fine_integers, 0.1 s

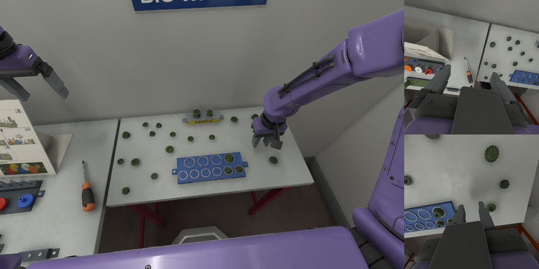R 434 -253 73, 0 1 -100, 1 -100 -1, 33. L 522 386 292, 0 0 -100, 0 -100 0, 94. Base. Head -6 57. Camera 121 -7 636, 55 -6 -84, -10 -99 0
43389,-25298,7325,-31348,-111,72,3292,52173,38612,29155,31408,-1,-3,9400,0,0,0,-1002,9881

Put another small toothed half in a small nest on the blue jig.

44767,-31658,6712,-31411,-126,23,3292,52150,38609,29170,31416,-1,1,9400,-2,0,-1,-1014,9879
